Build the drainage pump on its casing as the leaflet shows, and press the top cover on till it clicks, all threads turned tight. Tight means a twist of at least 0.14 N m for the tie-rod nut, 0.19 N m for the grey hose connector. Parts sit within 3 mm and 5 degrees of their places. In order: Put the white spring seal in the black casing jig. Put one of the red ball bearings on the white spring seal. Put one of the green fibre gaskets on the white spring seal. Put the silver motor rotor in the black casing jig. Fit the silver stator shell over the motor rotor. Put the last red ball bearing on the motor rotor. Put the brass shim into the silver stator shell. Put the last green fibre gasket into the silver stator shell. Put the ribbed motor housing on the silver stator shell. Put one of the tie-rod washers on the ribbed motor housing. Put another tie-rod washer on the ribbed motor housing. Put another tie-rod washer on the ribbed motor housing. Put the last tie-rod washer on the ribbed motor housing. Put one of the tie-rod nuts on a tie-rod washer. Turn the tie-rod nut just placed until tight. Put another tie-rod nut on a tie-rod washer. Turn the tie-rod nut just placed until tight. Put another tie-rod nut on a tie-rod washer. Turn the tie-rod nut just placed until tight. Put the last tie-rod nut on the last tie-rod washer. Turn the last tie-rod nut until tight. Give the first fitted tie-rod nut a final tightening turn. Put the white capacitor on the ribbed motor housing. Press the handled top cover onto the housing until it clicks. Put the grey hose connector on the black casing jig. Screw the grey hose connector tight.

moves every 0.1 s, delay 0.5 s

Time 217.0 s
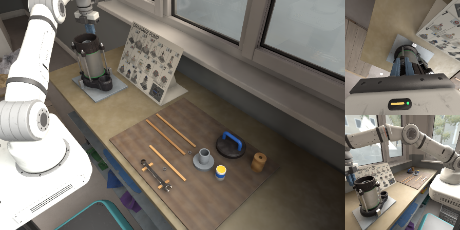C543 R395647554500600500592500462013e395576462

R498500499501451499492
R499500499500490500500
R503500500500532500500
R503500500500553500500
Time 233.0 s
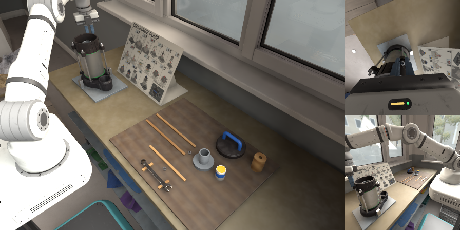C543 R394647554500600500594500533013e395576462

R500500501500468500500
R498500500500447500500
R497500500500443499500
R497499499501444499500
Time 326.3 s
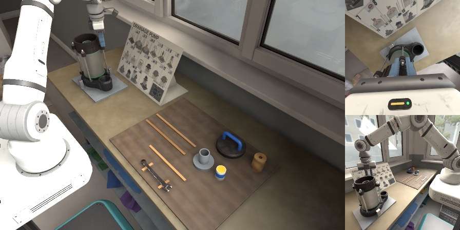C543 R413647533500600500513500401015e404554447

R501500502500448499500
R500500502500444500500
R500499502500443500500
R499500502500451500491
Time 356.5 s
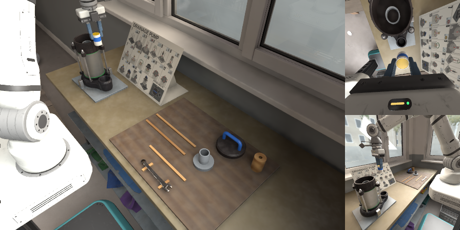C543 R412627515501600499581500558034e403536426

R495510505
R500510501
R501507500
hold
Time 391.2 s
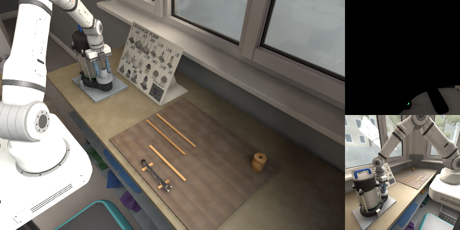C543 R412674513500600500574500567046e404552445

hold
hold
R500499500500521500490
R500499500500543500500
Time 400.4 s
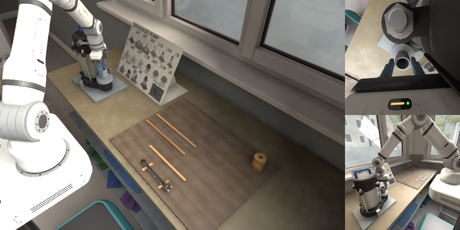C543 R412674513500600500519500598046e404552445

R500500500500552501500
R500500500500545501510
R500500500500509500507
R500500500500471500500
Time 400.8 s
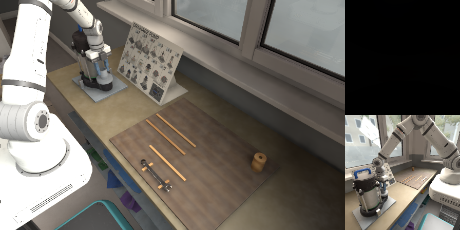C543 R412674513500600500576500565039e404552445

R500499500500452500500
R500499499500448500500
R500500500500448500500
R500500500500448499500
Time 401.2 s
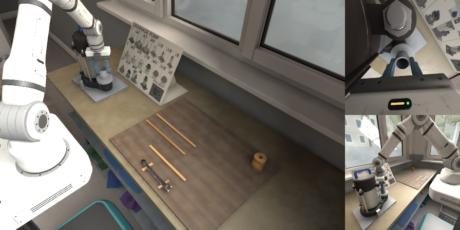C543 R412674513500600500600500505042e404552445

R500500500500449499500
R499499500500456500489
R500500500500491500500
R500500500500529500500
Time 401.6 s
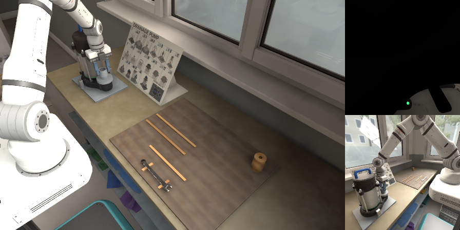C543 R412674513500600500574500568046e404552445

R500500499500548500500
R500500499500552500500
R500500499500552501500
R500500499500552501500
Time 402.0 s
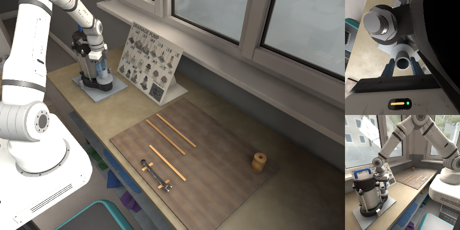C543 R412674513500600500517500598040e404552445

R500500499500552501500
R500500499500544501510
R500500499500509501507
R500500499499471500500
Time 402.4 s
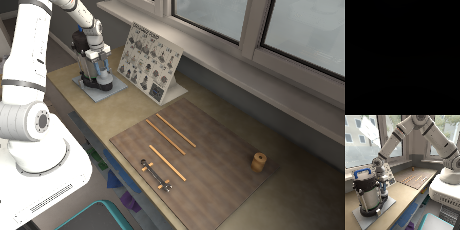C543 R412674513500600500576500565039e404552445

R500500500500452500500
R499500500500448500500
R500499500500448500500
R500499500500448500500
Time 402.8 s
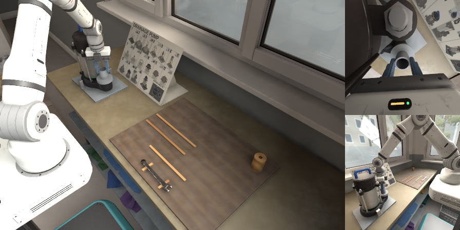C543 R412674513501600500600499506041e404552445

R500500500500449499500
R500500500500456499489
R500500500500491500500
R500500500500529501500
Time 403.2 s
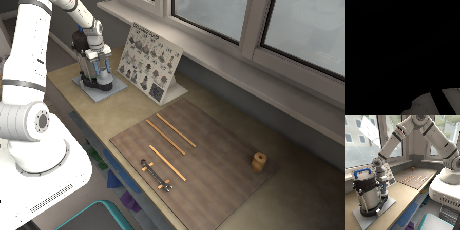C543 R412674513500600500574500568046e404552445

R500500500500548500500
R500500499500552500500
R500500499500552501500
R500499499500552501500
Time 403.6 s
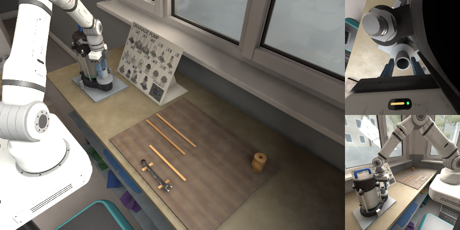C543 R412674513500600500522500598041e404552445

R500499499500551500500
R500499499500544501510
R500499499500509500507
R500499499500471500500
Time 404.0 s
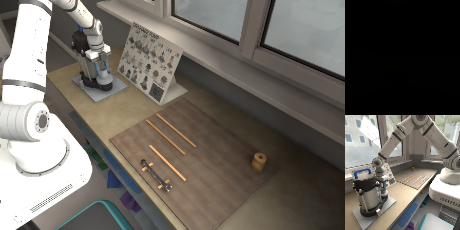C543 R412674513500600500576500565039e404552445

R500499499500452500500
R500500500500448500500
R500500500500448499500
R500500500500448499500
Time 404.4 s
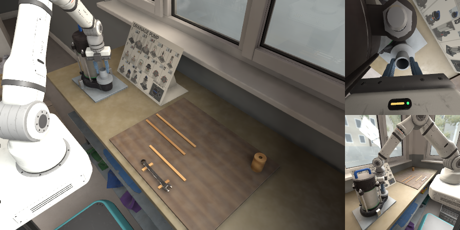C543 R412674513500600500600500506039e404552445

R500499500500448500500
R500500500500456500490
R500500500500491500500
R499500499500529500500
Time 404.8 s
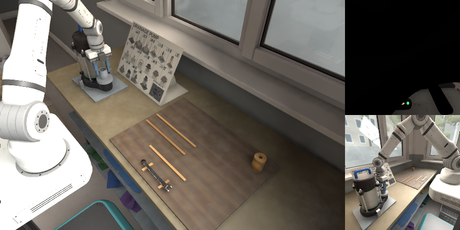C543 R412674513500600500567500574046e404552445

R499500499500548500500
R499500500500552500496
R499500500500552501500
R499500500500552501500
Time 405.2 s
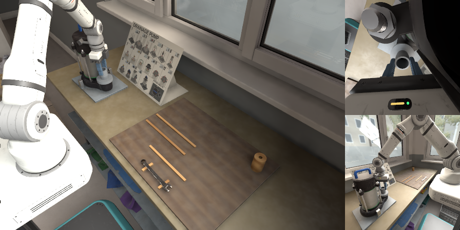C543 R412674513500600500517500598039e404552445

R499500500500552501500
R500500500500545501510
R500500500500509501507
R500500500500471500500
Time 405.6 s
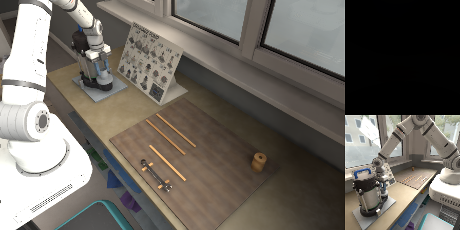C543 R412674513500600500582500558039e404552445

R500500500500452500500
R500500500500448500500
R500500500500448500500
R500500500500448499500
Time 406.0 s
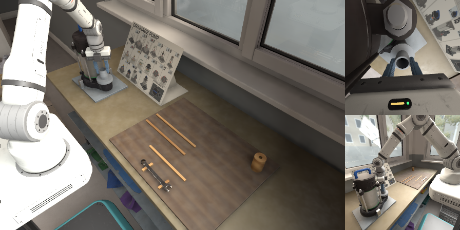C543 R412674513500600500600500506039e404552445

R500499500500449499500
R499499500500456500490
R500500500500491500500
R500500499500529500500
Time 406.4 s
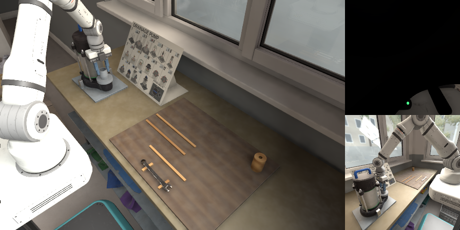C543 R412674513500600500574500568046e404552445

R500500499500548500500
R500500499500552500496
R500500499500552501500
R500500499500551501500
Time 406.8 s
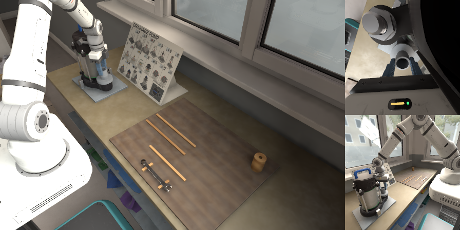C543 R412674513500600500518500598039e404552445

R500500499500551501500
R500500499500545501510
R500500499500509501507
R500500499500471500500
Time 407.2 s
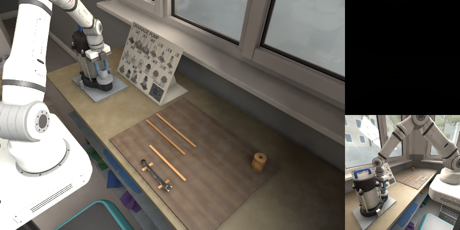C543 R412674513500600500576500565039e404552445

R500500500500452500500
R499499500500448500500
R500499500500448500500
R500500500500449499500
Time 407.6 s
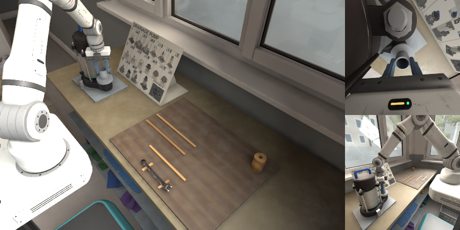C543 R412674513500600500600500505042e404552445

R500500500500449499500
R500500500500452500500
R500499500500469500500
R500500500
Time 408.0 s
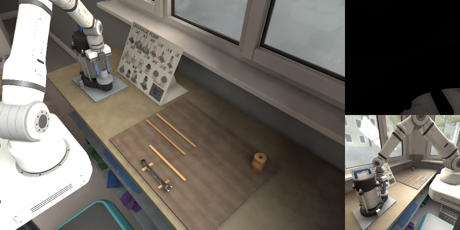C543 R412674513500600500567500575046e404552445

hold
hold
R500500500500521500490
R500500500500543500500
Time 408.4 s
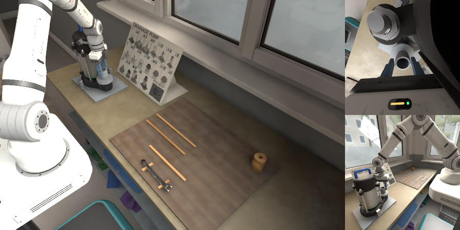C543 R412674513500600500512500599046e404552445

R500499500500551501500
R500499500500551501500
R500499499500552500500
R500499499500552500500
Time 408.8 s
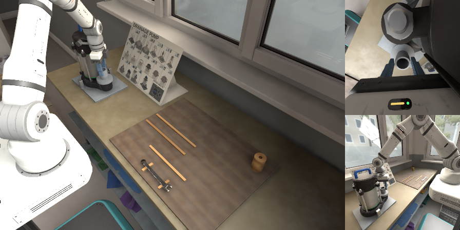C543 R412674513500600500511500599046e404552445

R500499499500552501496
R500499499500544501510
R500499499500509500507
R500499499500471500500
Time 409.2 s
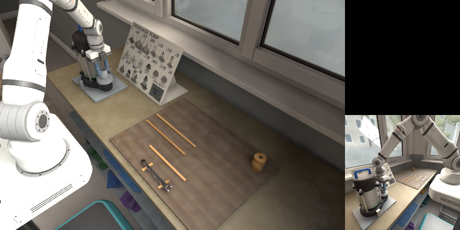C543 R412674513500600500576500565039e404552445

R500499499500452500500
R500500500500448500500
R500500500500448499500
R500500500500448499500
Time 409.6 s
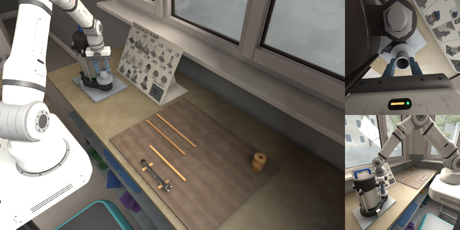C543 R412674513500600500600500506039e404552445

R499499500500449500500
R500500500500456500489
R500500500500491500500
R500500500500529500500
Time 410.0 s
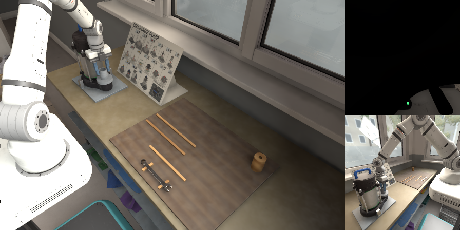C543 R412674513500600500567500574046e404552445

R500500499500548500500
R500500499500550500500
R500500500500485500500
hold
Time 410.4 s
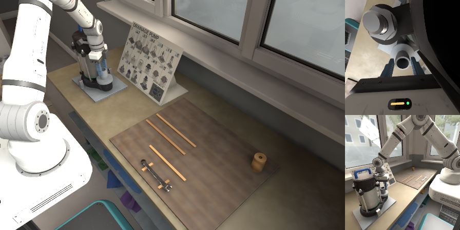C543 R412674513500600500522500598039e404552445

hold
hold
hold
R500500500501499500492
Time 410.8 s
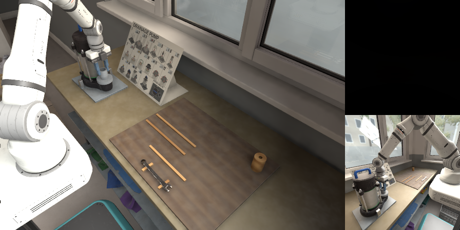C543 R412674513500600500558501582040e404552445

hold
hold
hold
R500500500501502499500
R500500500501509499500
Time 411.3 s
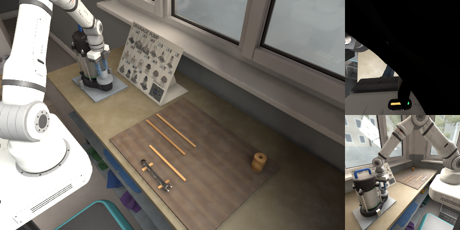C543 R412674513500600500543501590039e404552445

R500500500501513499500
R500500500501509499500
hold
R500500500501502500500
hold
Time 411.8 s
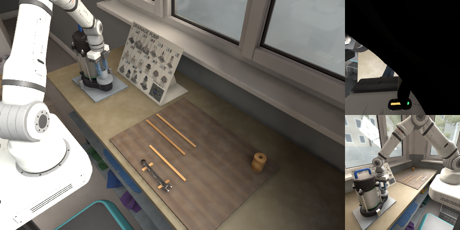C543 R412674513500600500545500589039e404552445

hold
R500500500501501500511
hold
hold
R500499500
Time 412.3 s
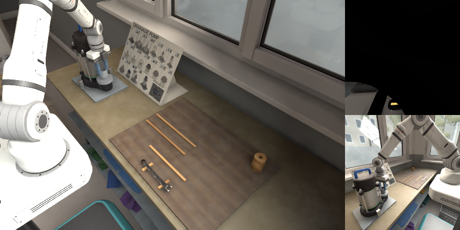C543 R412674513500600500553500585039e404552445

R500497500500502500500
R500494500500506500500
R500489500500511500500
R500486499500517500500
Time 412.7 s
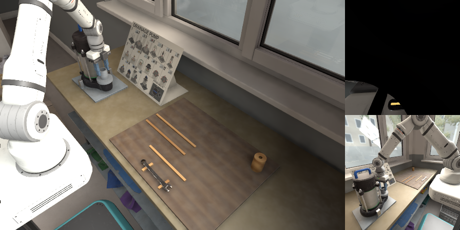C543 R412674513500600500554500584050e404552445

R501482499500518500500
R503477496500511500500
R509472490500504500500
R518471480
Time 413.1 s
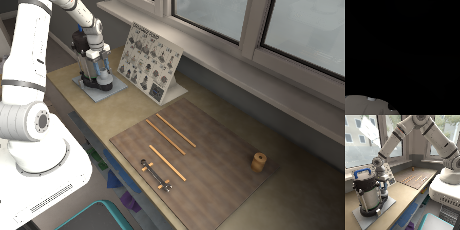C543 R412672513500600500561500579050e404551444

R525472473
R528473471
R527474471
R524474473
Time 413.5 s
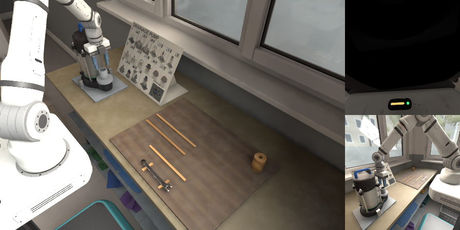C543 R413664512500600500574500567050e404547440

R519475478
R511480487
R505487495
hold
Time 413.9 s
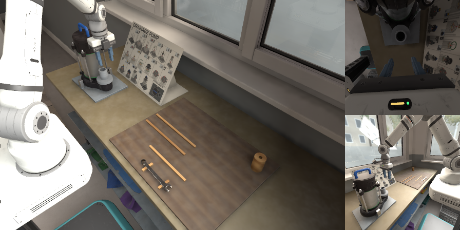C543 R425651499500600501574500567050e408536425

R500498500
hold
R500500500
hold
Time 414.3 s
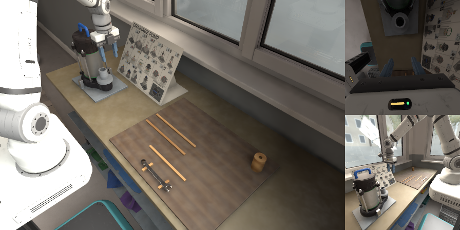C543 R431643492500600500574500567050e409532418

hold
hold
hold
hold
hold
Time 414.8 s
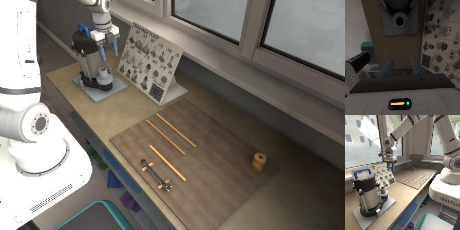C543 R431642492500600500574500567050e409532417

hold
hold
hold
hold
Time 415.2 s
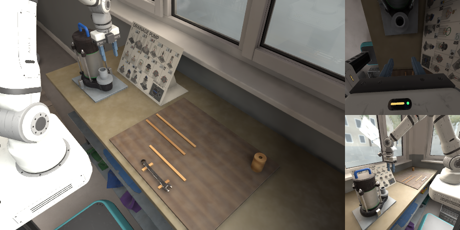C543 R431642492500600500574500567050e409532417

hold
hold
hold
hold
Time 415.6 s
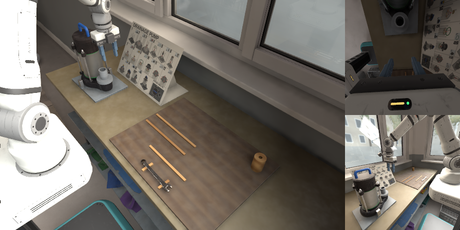C543 R431642492500600500574500567050e409532418

done
